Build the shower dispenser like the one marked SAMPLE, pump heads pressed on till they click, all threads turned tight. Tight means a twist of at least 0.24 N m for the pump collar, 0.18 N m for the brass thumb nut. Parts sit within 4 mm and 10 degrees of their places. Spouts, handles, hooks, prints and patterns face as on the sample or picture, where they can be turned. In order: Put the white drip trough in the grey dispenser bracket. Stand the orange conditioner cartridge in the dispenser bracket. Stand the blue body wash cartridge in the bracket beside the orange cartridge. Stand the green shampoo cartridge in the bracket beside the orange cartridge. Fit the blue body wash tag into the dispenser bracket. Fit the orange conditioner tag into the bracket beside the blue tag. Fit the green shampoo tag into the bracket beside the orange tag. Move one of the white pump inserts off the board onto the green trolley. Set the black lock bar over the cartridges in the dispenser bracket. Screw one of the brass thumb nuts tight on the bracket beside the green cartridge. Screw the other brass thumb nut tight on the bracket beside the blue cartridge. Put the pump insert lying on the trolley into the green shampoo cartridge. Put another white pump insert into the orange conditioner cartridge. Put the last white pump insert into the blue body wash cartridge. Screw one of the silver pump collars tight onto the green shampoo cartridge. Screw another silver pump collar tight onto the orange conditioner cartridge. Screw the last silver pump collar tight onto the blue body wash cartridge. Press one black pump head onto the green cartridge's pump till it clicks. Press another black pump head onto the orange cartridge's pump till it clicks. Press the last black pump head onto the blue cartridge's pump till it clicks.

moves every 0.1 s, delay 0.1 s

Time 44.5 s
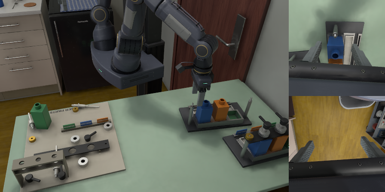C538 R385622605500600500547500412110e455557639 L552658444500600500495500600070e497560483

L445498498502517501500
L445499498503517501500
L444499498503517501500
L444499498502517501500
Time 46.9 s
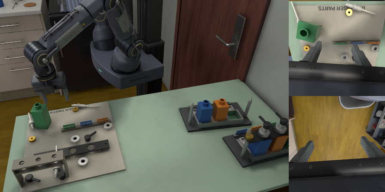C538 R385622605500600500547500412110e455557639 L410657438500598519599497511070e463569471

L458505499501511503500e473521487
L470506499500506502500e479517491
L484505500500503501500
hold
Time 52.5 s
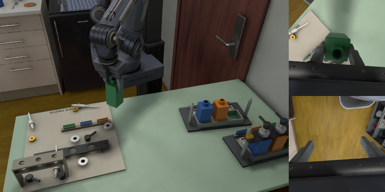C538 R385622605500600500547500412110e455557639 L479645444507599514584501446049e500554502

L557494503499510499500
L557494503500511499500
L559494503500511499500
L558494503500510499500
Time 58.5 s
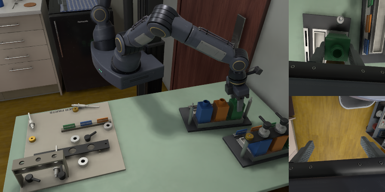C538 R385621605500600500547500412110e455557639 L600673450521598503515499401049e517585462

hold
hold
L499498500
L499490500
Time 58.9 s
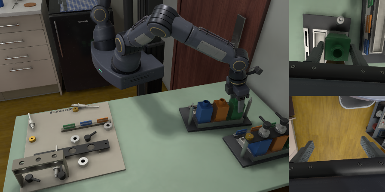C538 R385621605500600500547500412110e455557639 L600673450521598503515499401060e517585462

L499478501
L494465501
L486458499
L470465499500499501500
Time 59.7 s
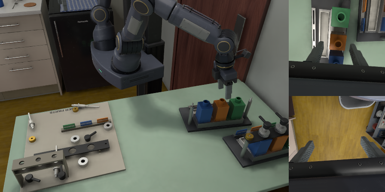C538 R385622605500600500547500412110e455557639 L580655449519598501516498401060e503568473

L442505496499499502500
L444506497498498502467
L444506496498498503500
L444506496
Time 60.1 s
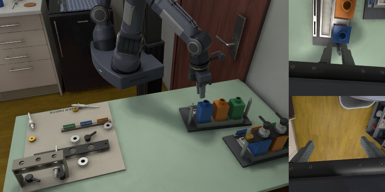C538 R385622605500600500547500412110e455557639 L556657447516599499519496402020e496558488

L444506496499499502500
L444506497498499502500
L444506497498498502500
L444506496498498503500
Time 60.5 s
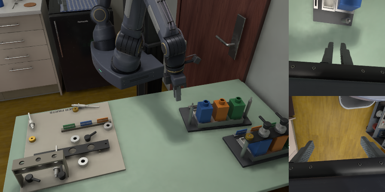C538 R385622605500600500547500412110e455557639 L532660445514599497520494402016e499553502

L443507496
L443507496499499503500
L443506497498499503500
L444506497498498502500
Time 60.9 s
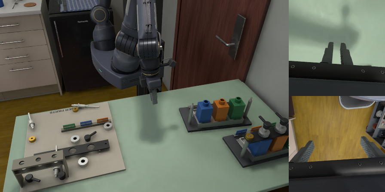C538 R385622605500600500547500412110e455557639 L505663443510599495522492403016e501553506

L444506496498498502500
L443507496498499503500
L444507496499499503500
L444507497499499502500
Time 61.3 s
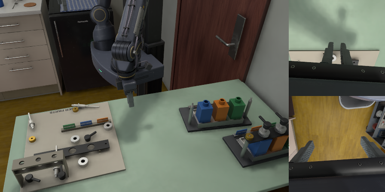C538 R385622605500600500547500412110e455557639 L482666442508599492524491403016e499554499

L445507496498499502500
L444508496498499503500
L445510496499498503500
L447515497499498503500
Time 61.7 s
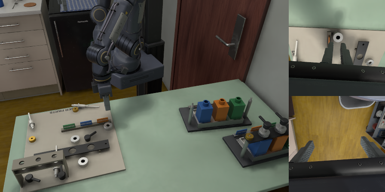C538 R385622605500600500547500412110e455557639 L461669440506599491525489404016e494556492

L449519497498499502500
L460519498498500502500
L472518499
L487511499
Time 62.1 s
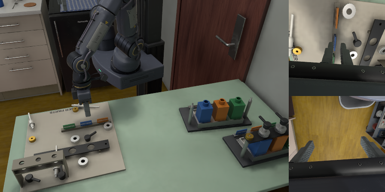C538 R385622605500600500547500412110e455557639 L441677439503599489527488404016e479561479

L496505500
hold
L501499501
hold
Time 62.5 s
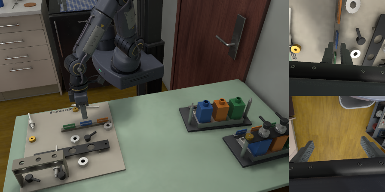C538 R385622605500600500547500412110e455557639 L439679439503599488527488404016e478562478

L501503500503499501500
L502508499506499502500
L501515498507500502500
L501519499507500502500
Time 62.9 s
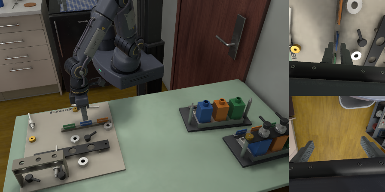C538 R385622605500600500547500412110e455557639 L440682438501600495528495404016e477564475

L501519499505500501500
L501515500
L500509501
hold
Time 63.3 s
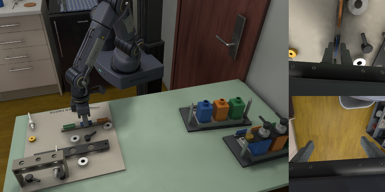C538 R385622605500600500547500412110e455557639 L440689438500600500528500404016e475567470

hold
L501499500500500501484
hold
hold
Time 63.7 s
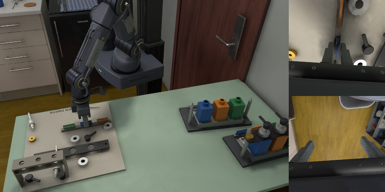C538 R385622605500600500547500412110e455557639 L440689438500600500528500404016e475568470

L500499501
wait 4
L501499501
hold
hold
L501492501
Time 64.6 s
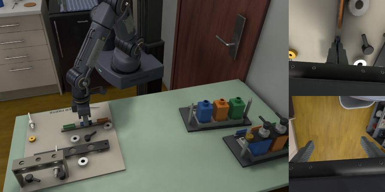C538 R385622605500600500547500412110e455557639 L440689438500600500528500404002e475568470

L503483501
L510475503
L521472506
L536476510500501500500
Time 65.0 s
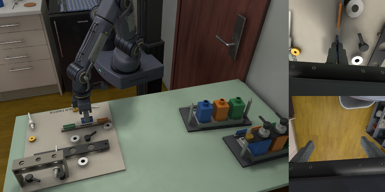C538 R385622605500600500547500412110e455557639 L443682439499600500528500404002e478565474

L548483513
L554491514500502499500
L555495514
L556499515500502499500
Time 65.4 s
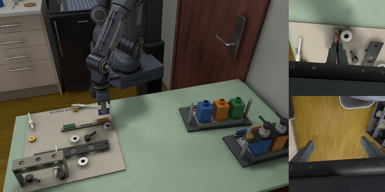C538 R385622605500600500547500412110e455557639 L463676444500600499525500403002e490558485

L554500514500502500500
L554500514
L555499514500501500500
L556500515500502499500
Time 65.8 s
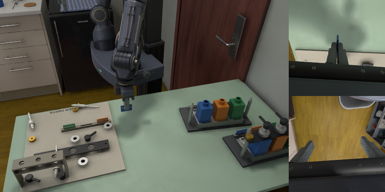C538 R385622605500600500547500412110e455557639 L488676450499600499524500403002e497554497

L555500515500502499500
L555500514500502499500
L555500514500502499500
L556500514500502499500
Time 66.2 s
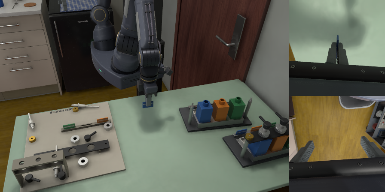C538 R385622605500600500547500412110e455557639 L511676456500600499521499402002e498554500

L556500515500502500500
L555500514500503500500
L555501514
L555502514500502499500
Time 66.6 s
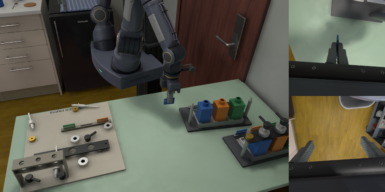C538 R385622606500600500547500412110e455557639 L535676462499600499519499402002e497556492

L554504514500502499500
L553508514500503499500
L546512512
L534515510
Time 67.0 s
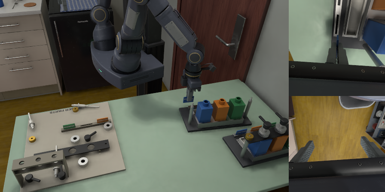C538 R385622605500600500547500412110e455557639 L556679467500600499516499401002e503565477

L518514505500501500500
L507509502
hold
hold
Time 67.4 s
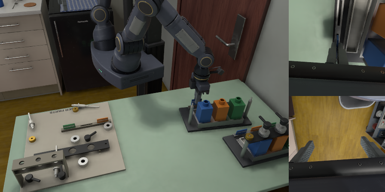C538 R385622605500600500547500412110e455557639 L562683469500600499515499401002e507569473

hold
L499499501
L499499501
L498499501
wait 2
